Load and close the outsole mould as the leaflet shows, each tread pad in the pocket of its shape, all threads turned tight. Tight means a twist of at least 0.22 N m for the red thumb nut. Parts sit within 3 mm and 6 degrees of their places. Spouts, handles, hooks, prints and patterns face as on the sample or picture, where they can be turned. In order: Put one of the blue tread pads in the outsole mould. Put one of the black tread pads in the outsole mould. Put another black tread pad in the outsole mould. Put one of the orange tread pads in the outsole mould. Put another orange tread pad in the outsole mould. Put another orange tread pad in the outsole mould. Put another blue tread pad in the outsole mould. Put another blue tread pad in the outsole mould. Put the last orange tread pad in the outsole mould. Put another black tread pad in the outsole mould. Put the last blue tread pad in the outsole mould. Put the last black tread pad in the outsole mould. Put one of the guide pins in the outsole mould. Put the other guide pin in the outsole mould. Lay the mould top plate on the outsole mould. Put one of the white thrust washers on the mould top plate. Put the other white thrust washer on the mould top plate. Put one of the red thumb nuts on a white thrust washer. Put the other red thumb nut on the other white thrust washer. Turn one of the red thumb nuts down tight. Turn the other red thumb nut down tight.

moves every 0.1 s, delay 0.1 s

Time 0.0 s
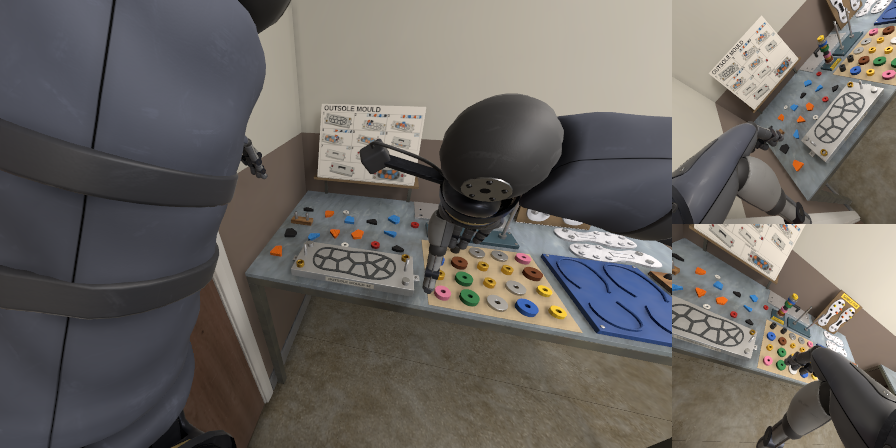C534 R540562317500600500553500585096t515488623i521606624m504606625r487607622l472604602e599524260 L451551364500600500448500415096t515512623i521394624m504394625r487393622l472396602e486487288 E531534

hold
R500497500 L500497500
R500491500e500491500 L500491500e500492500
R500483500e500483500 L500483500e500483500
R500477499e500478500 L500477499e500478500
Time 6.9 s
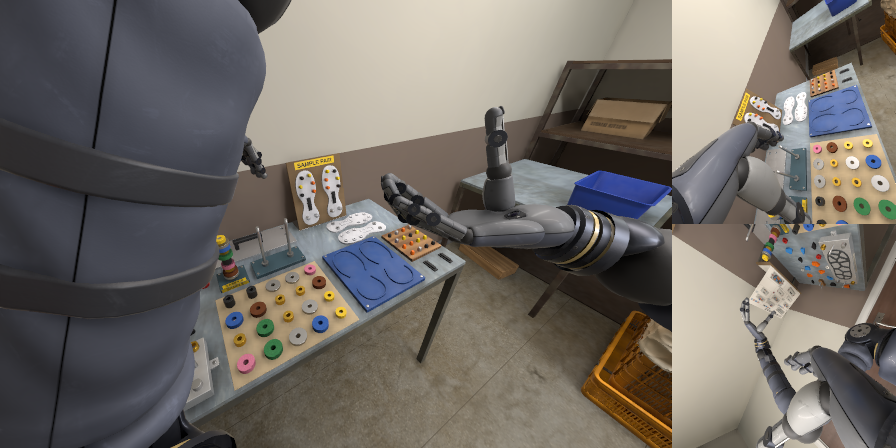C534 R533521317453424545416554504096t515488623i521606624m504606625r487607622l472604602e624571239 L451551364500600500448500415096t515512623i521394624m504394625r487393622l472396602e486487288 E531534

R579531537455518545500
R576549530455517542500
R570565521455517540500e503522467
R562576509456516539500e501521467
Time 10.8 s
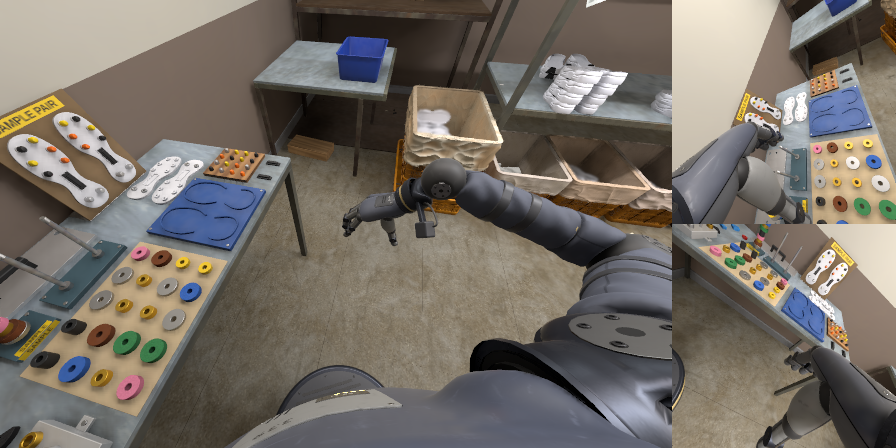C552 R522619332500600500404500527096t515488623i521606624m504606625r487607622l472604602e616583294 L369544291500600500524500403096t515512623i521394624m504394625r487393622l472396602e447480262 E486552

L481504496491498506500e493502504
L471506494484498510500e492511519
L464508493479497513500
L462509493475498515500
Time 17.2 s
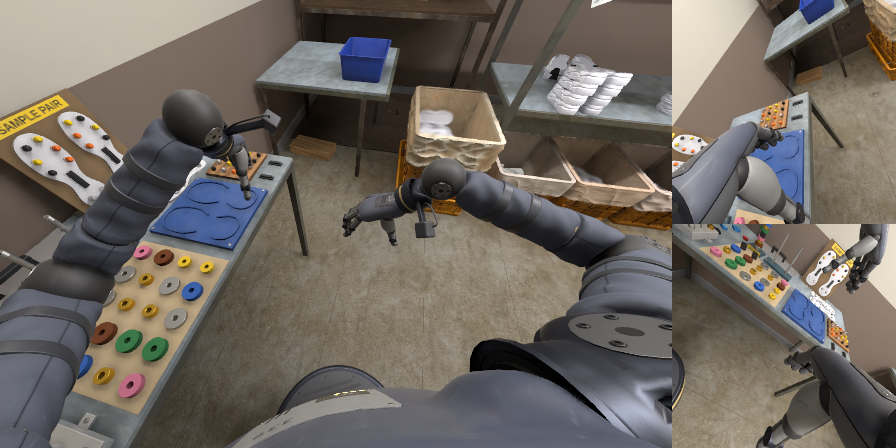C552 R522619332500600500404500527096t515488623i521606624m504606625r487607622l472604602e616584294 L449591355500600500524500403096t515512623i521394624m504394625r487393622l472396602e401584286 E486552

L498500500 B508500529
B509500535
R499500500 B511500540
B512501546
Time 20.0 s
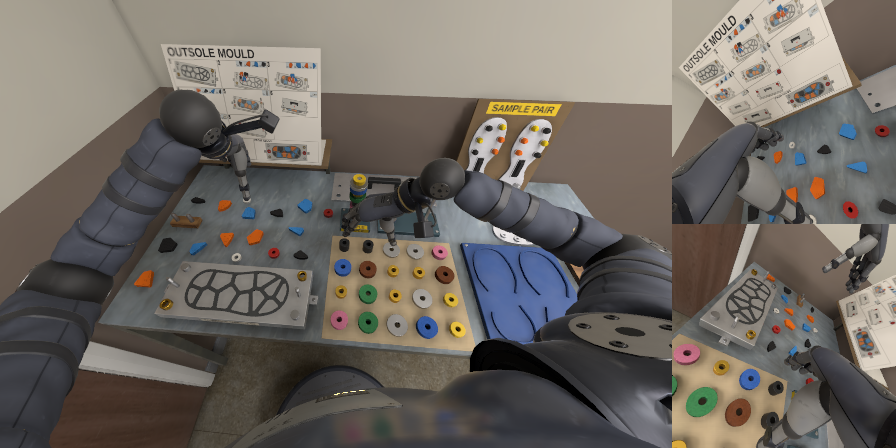C552 R521619332500600500404500527096t515488623i521606624m504606625r487607622l472604602e618584290 L449592354500600500524500403096t515512623i521394624m504394625r487393622l472396602e403584287 E486552

B515501554
B513501549
R501499499 B512501544
B510501540
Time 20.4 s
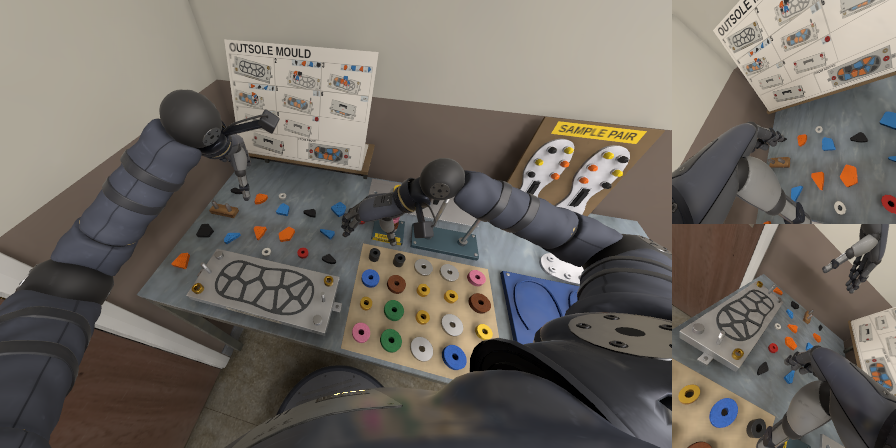C552 R521619332500600500404500527096t515488623i521606624m504606625r487607622l472604602e617584291 L449592354500600500524500403096t515512623i521394624m504394625r487393622l472396602e403584286 E486552

L501500500 B509501533
R501500500 B507501527
B505501521
B503501515
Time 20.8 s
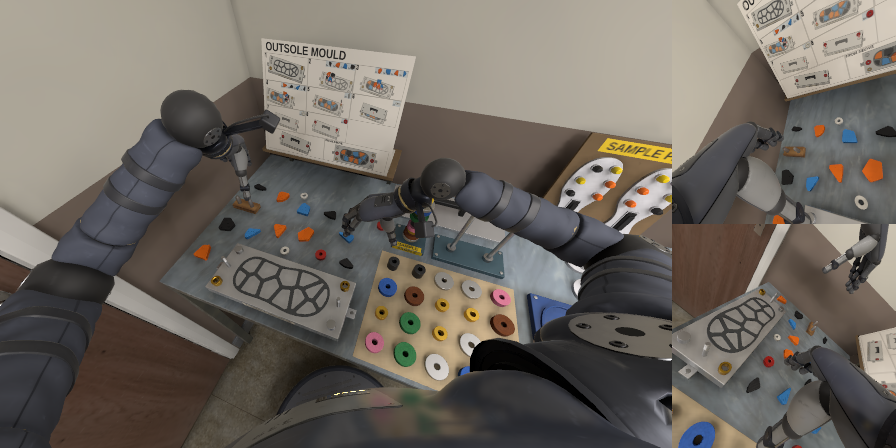C552 R522619332500600500404500527096t515488623i521606624m504606625r487607622l472604602e617584293 L449592355500600500524500403096t515512623i521394624m504394625r487393622l472396602e402584286 E486552

R501500499 L502499499 B502501509
hold
hold
hold
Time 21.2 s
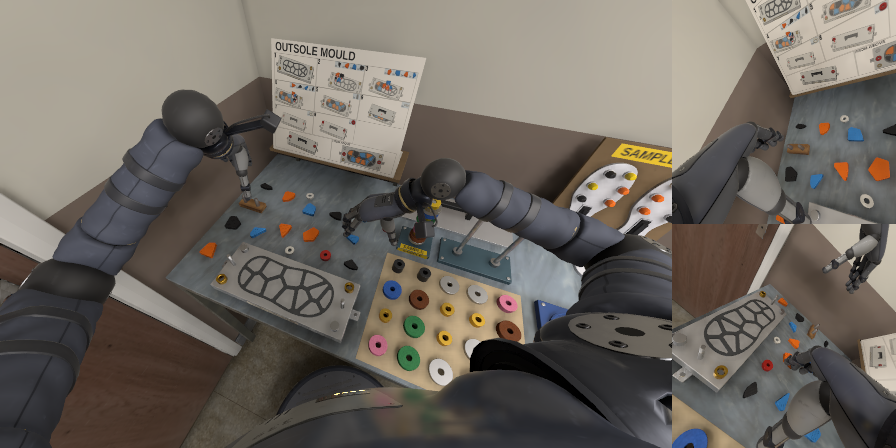C552 R522619332500600500404500527096t515488623i521606624m504606625r487607622l472604602e616584294 L449592355500600500524500403096t515512623i521394624m504394625r487393622l472396602e402584285 E486552

Rm500499500 B500500500
Ri498500500m500488501r500494501l500499501
Ri496500500m500457488r500467498l502482507
Ri495500500m501442464r502438474l505451500
Rm502455454r502444453l507437474
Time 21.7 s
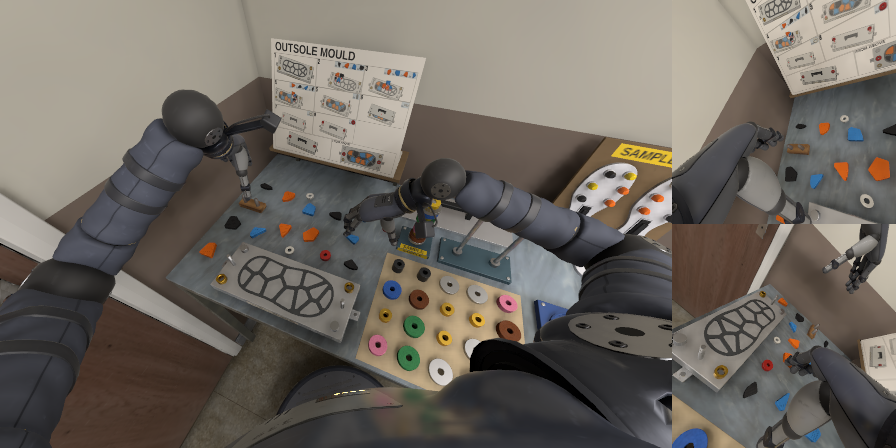C552 R522619332500600500404500527096t515488623i520606624m504599626r487603622l472603603e616584294 L449592355500600500524500403096t515512623i521394624m504394625r487393622l472396602e402584285 E486552

Ri498500500m502479464r503467451l505455455
Rm501495484r502492471l503483458
Rm501498493l500499479
Rm500499495l501500496
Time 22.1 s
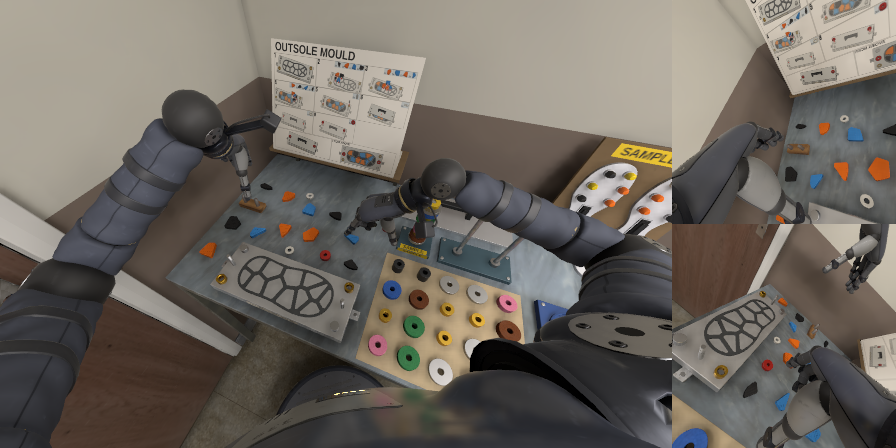C552 R522619332500600500404500527072t515488623i516605624m506544579r490540572l478538567e616584294 L449592355500600500524500403096t515512623i521394624m504394625r487393622l472396602e402584285 E486552

R496501505t500507501i499493501r500501496l501500497
R488502515t500512501i499489501
R479507526500501500500t500513501i500488501
R471515536t500513500i500487500
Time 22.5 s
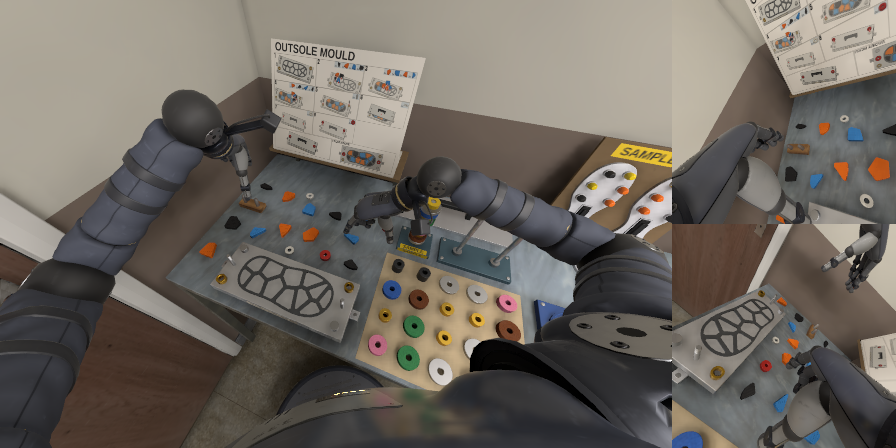C552 R519620335500600500404500527062t515494624i515599625m506543574r490540567l479539560e613586296 L449591355500600500524500403096t515512623i521394624m504394625r487393622l472396602e402584286 E486552

R466523541500501501500t500513500i500487500
R466528543501501501500t500505500i500495500
R467531542t500520499i501482499m500500498r500500498l500500498
R466532542501501500500t500501500i500498500m500500501r500500499l499500500
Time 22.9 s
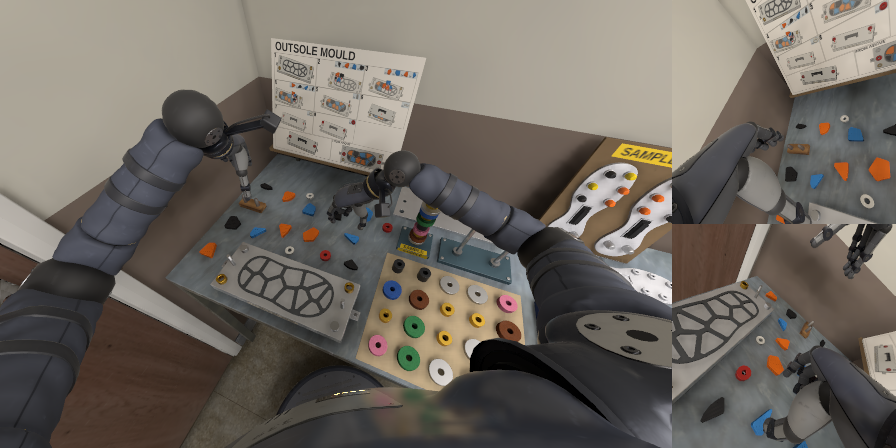C552 R506629351499600499404500529040t515509624i515584625m506543574r490540567l479539560e596595306 L449592355500600500524500403096t515512623i521394624m504394625r487393622l472396602e402584285 E486552

R465531543501502500500t501518498i502482498m500500499r500500498l500500499
R464527545t500495500i500506500m500500501r500500501l500500501
R465521545502501501500
R465512545502501501500
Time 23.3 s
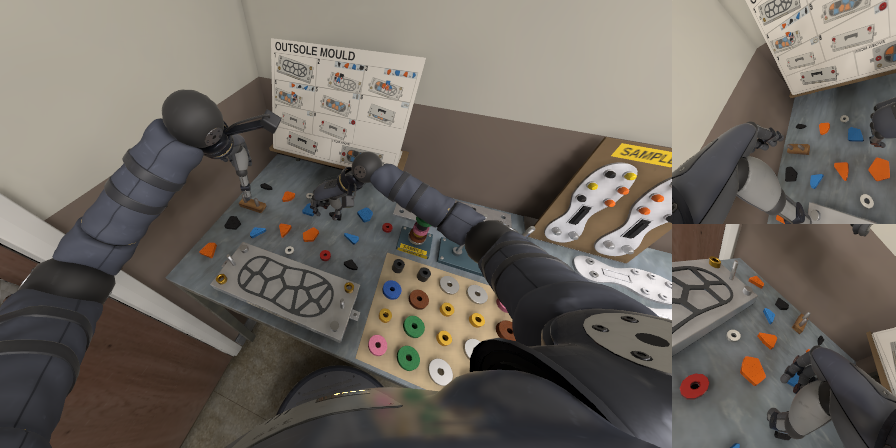C552 R491642370499600499405500530022t516521624i516572624m506543573r490540565l479539559e575599314 L449592355500600500524500403096t515512623i521394624m504394625r487393622l472396602e402584285 E486552

R470509539
R479511526501501501500
R489511515
R497506507501501500500
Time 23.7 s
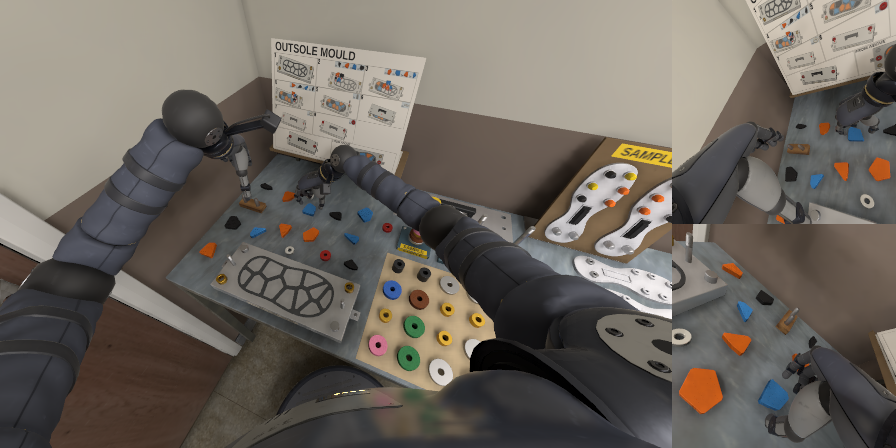C552 R479647385498600499405499531035t515513624i516581625m506543574r490540566l479539559e554595320 L449592355500600500524500403096t515512623i521394624m504394625r487393622l472396602e402584285 E486552

R500501502
hold
hold
R500506500
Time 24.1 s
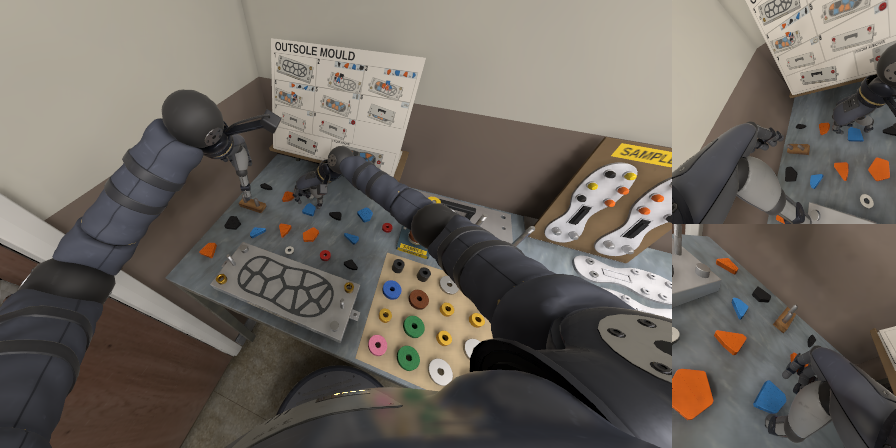C552 R478649387498600500405498531035t515513624i516581625m506543574r490540566l479539559e551594320 L449592355500600500524500403096t515512623i521394624m504394625r487393622l472396602e402584285 E486552

R500512500
R500513500
R500509500
R500507500
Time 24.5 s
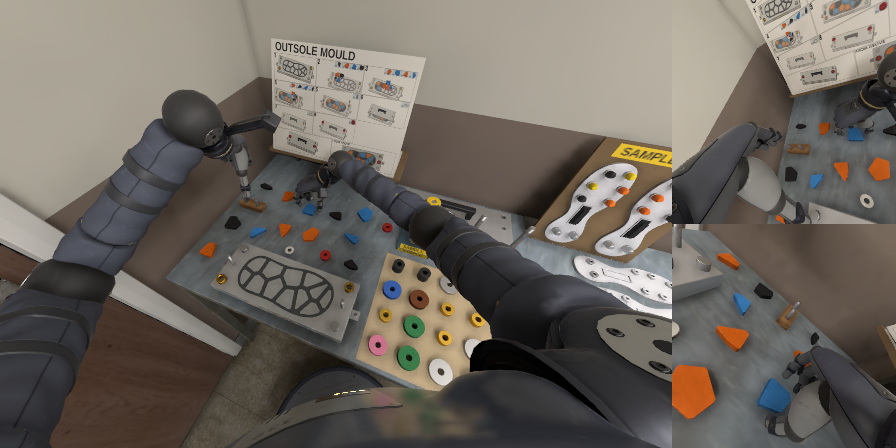C552 R478652387499600500405499531035t515513624i516581625m506543574r490540566l479539559e549595320 L449592355500600500524500403096t515512623i521394624m504394625r487393622l472396602e402584285 E486552

R500506499
hold
R500501500
hold
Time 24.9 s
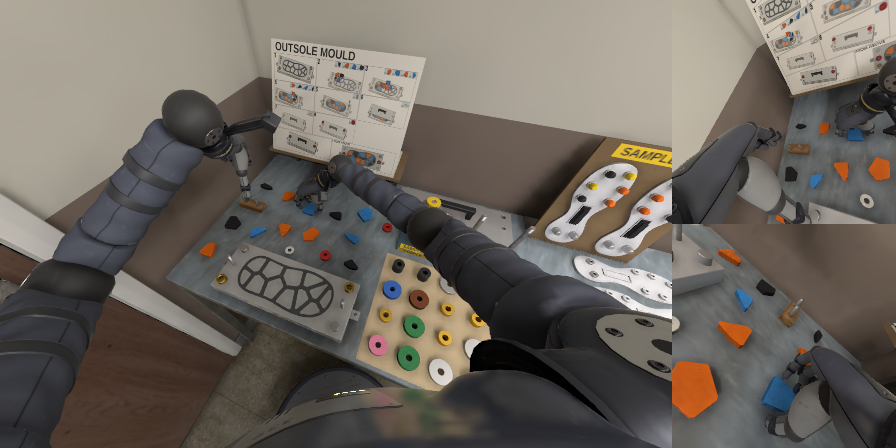C552 R478655387498600500405498532035t515513624i516581625m506543574r490540566l479539559e549596319 L449592355500600500524500403096t515512623i521394624m504394625r487393622l472396602e402584285 E486552

hold
R500501500
R500503500
hold
hold
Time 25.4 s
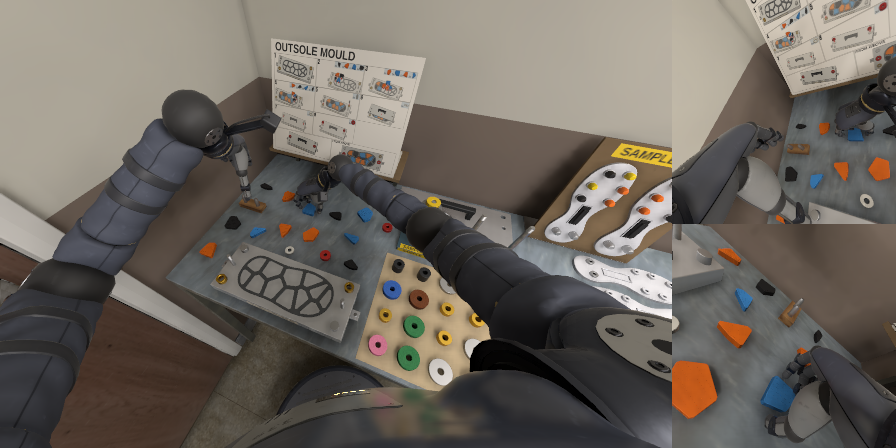C552 R478655388499600500405498532036t515512624i516581625m506543574r490540566l479539559e548596320 L449592355500600500524500403096t515512623i521394624m504394625r487393622l472396602e402584286 E486552

hold
R501499500t500506500i500495500
R501497499
R500496500t500506500i500495500
R500498500t500504500i500496500
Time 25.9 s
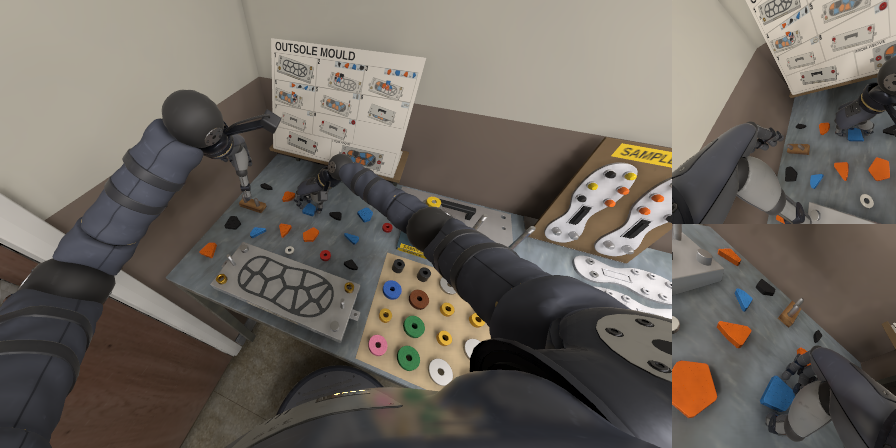C552 R478654387499600500405499532030t515516624i516578625m506543574r490540566l479539559e549596319 L449592355500600500524500403096t515512623i521394624m504394625r487393622l472396602e402584285 E486552

Rt500503500i500496500
Rt500503500i500496500
Rt500503500i500496500
Rt499504500i499496500
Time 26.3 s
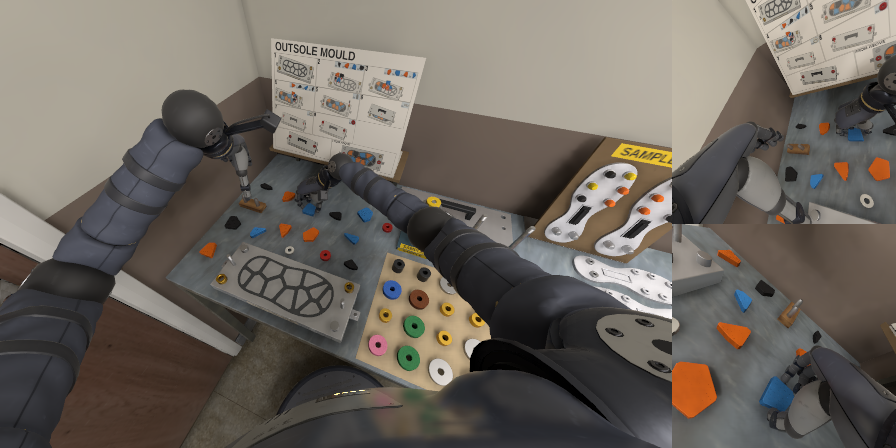C552 R478654387499600500405498532024t515520624i516574625m506543574r490540566l479539559e549596320 L449592355500600500524500403096t515512623i521394624m504394625r487393622l472396602e402584285 E486552

Rt499500500i499500500
Rt500504499i500496499m500500499r500500498l500500499
Rt501505499i501495499m500500497r500500497l501500497
Rt501506499i501494499 Li499500500m500507500r500502500
Rm500500497r500500497 Li497500500m500533494r500520501l501508504
Rm500500497r500500497l500500498 Li495500500m501556473r501552487l503537506
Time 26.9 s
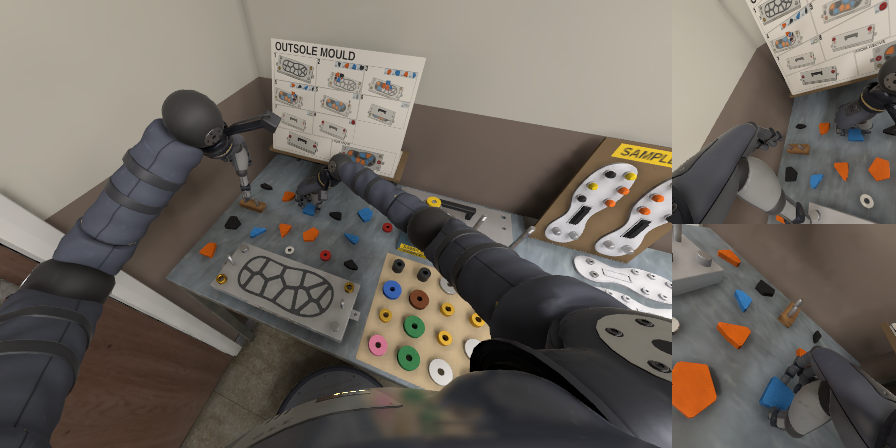C552 R478654387498600500405498532021t515522624i515572625m506543571r490540563l479539557e549596319 L449592355500600500524500403096t515512623i521394624m504398625r488395622l472396602e402584285 E486552

Rm500500497l500500498 Li495500500m502552456r502563457l507561486
Rm500500497r500500497l500501498 Lm502530460r502544447l506556457
Lm501509477r502516459l505528452
Rm500501498r499501498l500501499 Lm501503491r501502486l501504471
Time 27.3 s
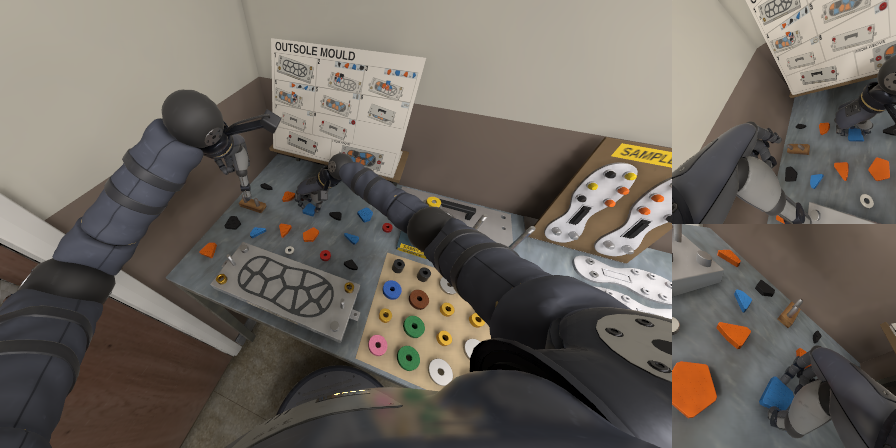C552 R478654387499600500405498532021t515522624i515572625m506544568r491540560l479540554e549596319 L449592355500600500524500403071t515512623i515395624m506456582r489460577l480461579e402584285 E486552

Lm500500494r500500498l500499493
Lr500500498l500500498
Lr500499496l500500498
hold
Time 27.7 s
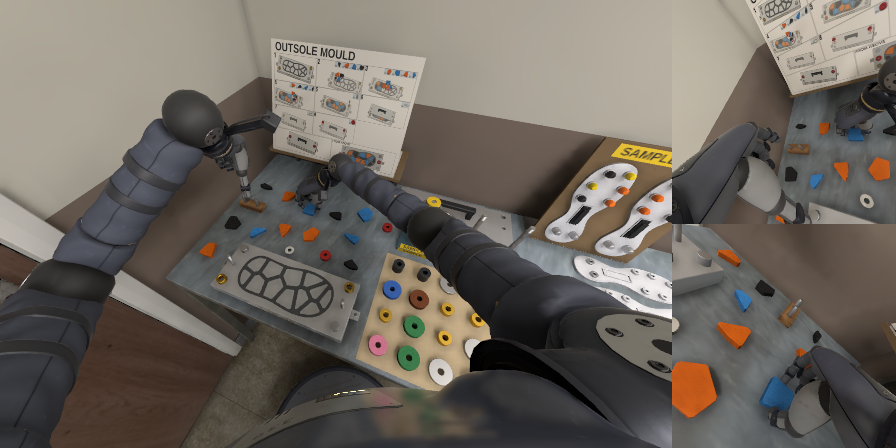C552 R478654387498600500405498532022t515522624i515572625m506544566r490541559l478540554e549596319 L449592355500600500524500403072t515512623i515395624m506456574r490460569l479461561e402584285 E486552

Rt500506499i500494499m500500499r500501499l500501499
L496504502500501500500t500492502i500514502
Rt500507499 L487512506500504500500t500488502i500517502
R500492499m500500499r500501499 L480525510500506500500t500489501i500516501
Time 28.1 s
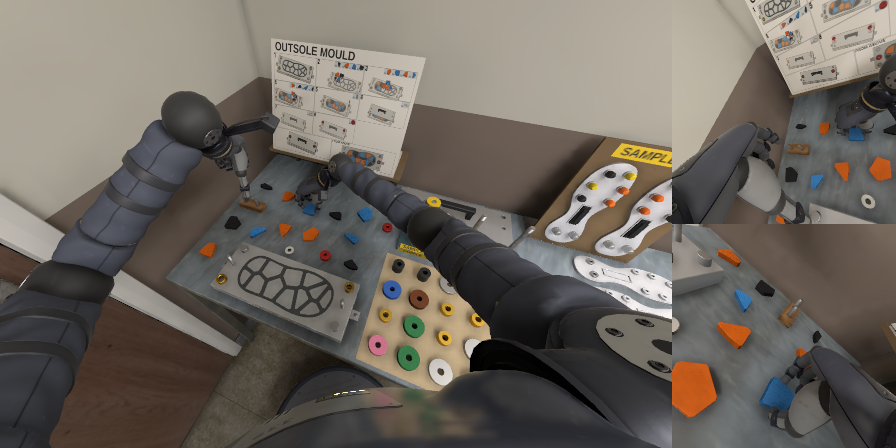C552 R478654387498600500405498532022t515522624i515571625m506545565r490542558l478541553e549596320 L448593355500600500523500403064t515509624i515402625m506456574r490460566l479461560e401584285 E486552

R499480498 L477539511501506500500t500489500i500504500
R495470489 L478549511501506500500t500491500i500504500
R489467473e522500500 L480554510501506500500t500497500i500506500
R483474458e522505496 L481556509501505500500t500483500i501522498m500500498r500500498l500500498
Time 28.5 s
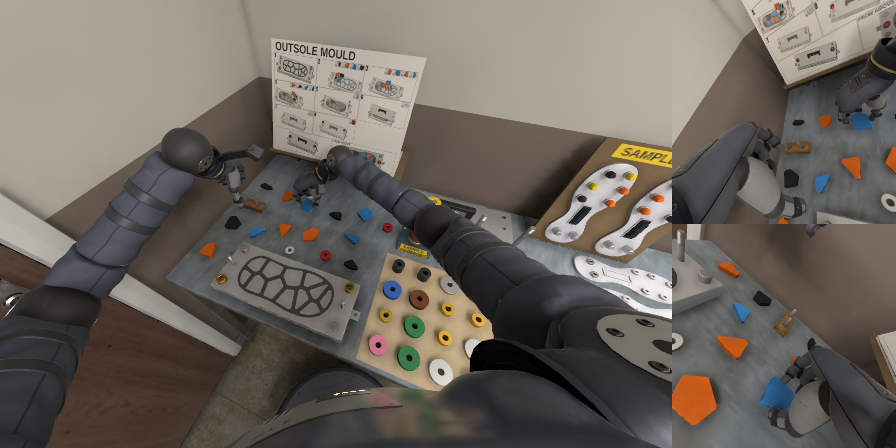C552 R477647385498600501405498532021t515522624i515572625m506545565r490542558l478541553e553595320 L440608360500600500515500401047t515496625i515412626m506456574r490460566l479461560e397591277 E486552

R479486449e515510493 L481556509501505500500t500499500i500501500m500501500r499500500l501500500
R476495444 L479555511501506500500t501482498i501512498m500500499r500500499l500500499
R475500443 L477554512501507500500t500505499i499489500m500500501r500500501l500500501
R476500443 L471545515501508500500
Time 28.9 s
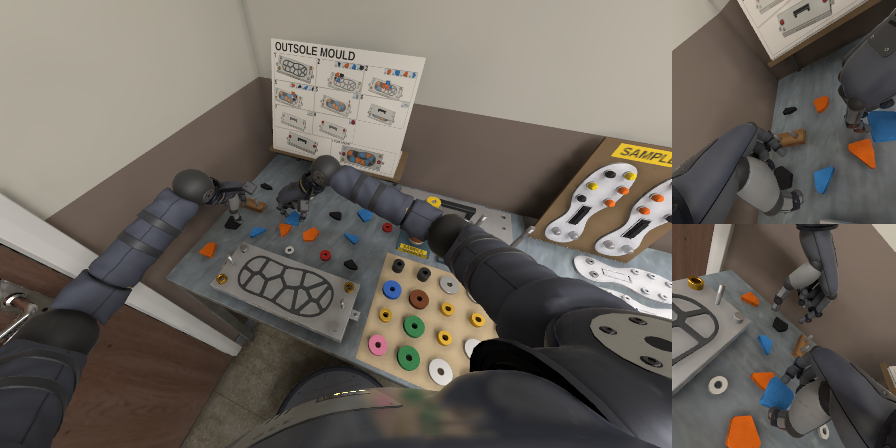C552 R467639362499600501405498532021t515522624i515572625m506544565r490542558l478541553e559599317 L430634365500600501505501400028t516484625i516425625m506457573r490460565l479461559e395598270 E486552

R476499443 L464529518501510500500i499489501
R476500443500499500500 L465517518501510500500
R476500444 L475513514501507500500
R476500445 L487511507501504500500
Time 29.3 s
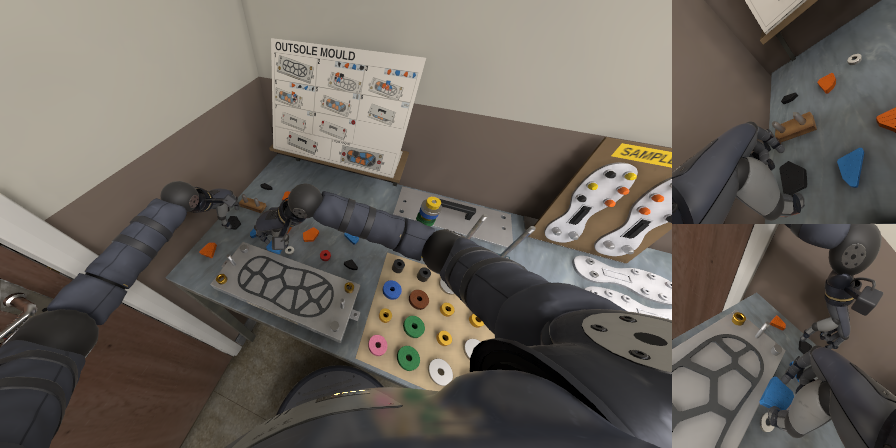C552 R457640338499600501405498531021t515522624i515572625m506544565r490542558l478541553e558605313 L416647372500600501491501400041t515492624i515414626m506456574r490460566l478461560e394598269 E486552

R478501448 L495505503
R482504457
R488508471 L501499500
R494508484
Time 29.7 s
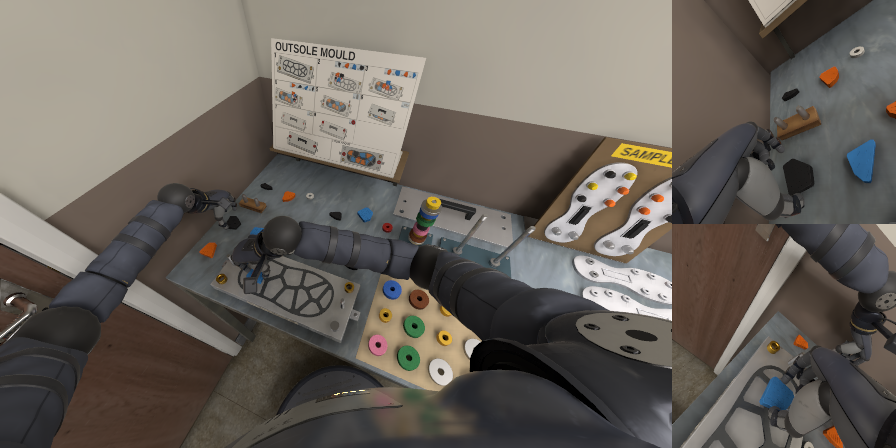C552 R448641318499600501405498531021t515522624i515572625m506544565r490542558l478541553e550611307 L414649373500600502489502401041t515492624i515414626m506456574r490460566l478461560e395598270 E486552

R498505494
hold
hold
hold
R500504501499499501500 L500507500t500493500i500504500
